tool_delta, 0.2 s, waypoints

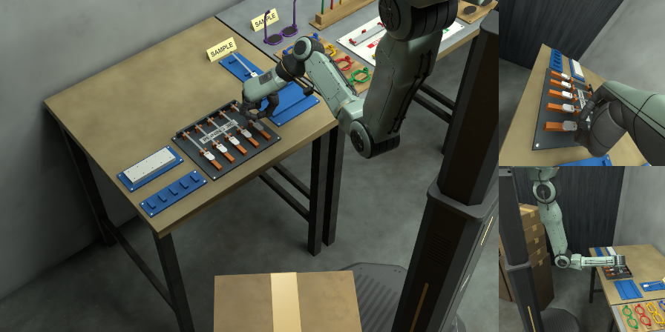R -38 1281 1309, -15 99 1, -98 -14 -16, 0, tips 22 48 128, 25 63 131, 8 53 78, -13 51 69. Base. Camera 1324, -3 75 66, 100 5 0

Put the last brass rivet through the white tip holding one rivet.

R500499510497503501500t500503499i501496498m500500500r500499500
